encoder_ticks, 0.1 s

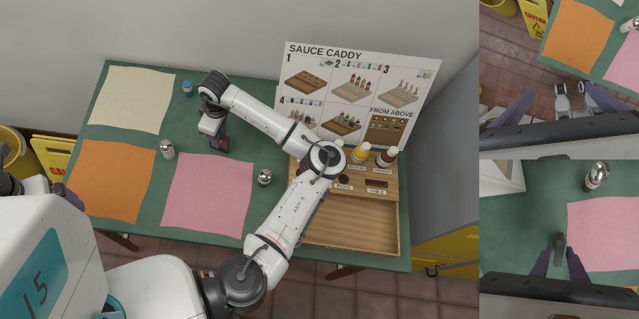R joints 80 60 -75 97 -94 97 -9, 474 -338 897, 0 0 -100, -72 70 0, 36. L joints 113 36 -87 115 -66 96 -98, 355 114 1032, 0 0 -100, 0 -100 0, 128. Torso joints 323. Base. Camera 13 -212 1838, 36 -15 -92, -36 -93 1
2959,2728,1191,3151,976,3146,1941,36,3330,2453,1055,3359,1293,3142,928,128,323,0,0,2048

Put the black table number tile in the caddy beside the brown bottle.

2959,2727,1191,3150,976,3146,1940,32,3330,2453,1055,3359,1293,3142,928,128,323,0,0,2048
